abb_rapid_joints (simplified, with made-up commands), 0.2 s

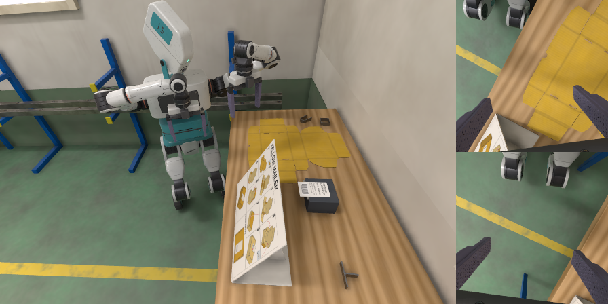R joints 119 10 -87 90 -61 98 -97, 372 17 182, 0 0 -100, 0 100 0, 128. L joints 144 51 -108 95 -54 112 -113, 379 282 273, 0 0 -100, -35 94 0, 128. Torso joints 238. Base. Camera 1264 25 820, -75 14 -65, 24 97 -7
T_ROB_R: MoveAbsJ [118.9,10.0,-86.8,90.4,-61.2,97.5,-96.8], v10, fine, tool0;
T_ROB_R: g_MoveTo 128.0;
T_ROB_L: MoveAbsJ [144.2,50.8,-107.7,95.3,-53.6,111.7,-113.3], v10, fine, tool0;
T_ROB_L: g_MoveTo 128.0;
Set_torso [237.6];
Set_base [0.0,0.0,0.0];

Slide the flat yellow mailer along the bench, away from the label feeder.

T_ROB_R: MoveAbsJ [119.0,10.1,-86.7,90.6,-61.2,97.5,-96.7], v300, fine, tool0;
T_ROB_L: MoveAbsJ [144.2,50.7,-107.7,95.3,-53.6,111.8,-113.3], v300, fine, tool0;
Set_base [0.0,0.0,7.0];
